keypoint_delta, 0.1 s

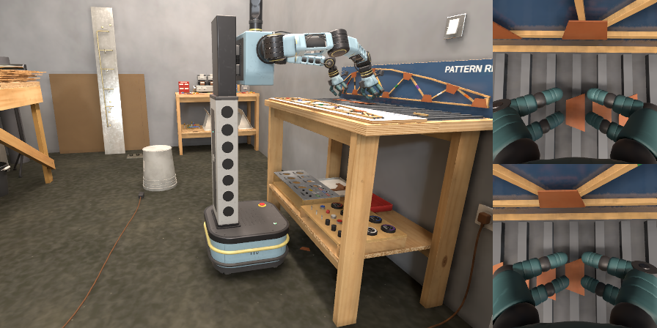R 676 118 1633, 41 91 11, 24 1 -97, 16, tips 19 -16 109, 19 16 110, -19 15 109, -19 -15 109. L 594 116 1942, 41 91 10, 24 0 -97, 28, tips 19 22 109, 19 -22 109, -19 -22 109, -19 22 109. Base. Camera 998, 0 28 96, 100 0 0

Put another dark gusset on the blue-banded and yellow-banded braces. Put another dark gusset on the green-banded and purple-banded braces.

R499511501499500511505500488t500494500i500506500m500506500r500494500 L499511499499500505501500496t500500500i500500500m500500500r500500500 B500500500
